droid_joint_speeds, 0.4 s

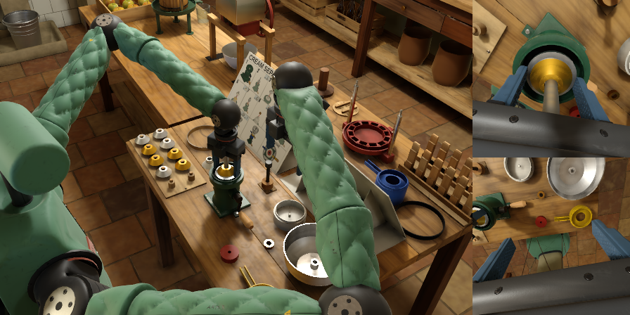R joints 120 48 -89 112 -62 103 -112, 634 -184 393, 0 0 -100, 0 -100 0, 110. L joints 117 39 -111 121 106 -77 100, 633 89 149, 0 0 -100, 40 -92 0, 66. Torso joints 468. Base. Camera 68 -828 1112, 42 64 -65, 84 -55 0

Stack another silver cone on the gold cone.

[0.00, 0.00, 0.00, -0.01, 0.00, 0.01, 0.00, 0.00, 0.10, 0.02, 0.05, -0.06, 0.14, -0.10, -0.04, 0.40, -0.005, 0.000, 0.000, 0.000]
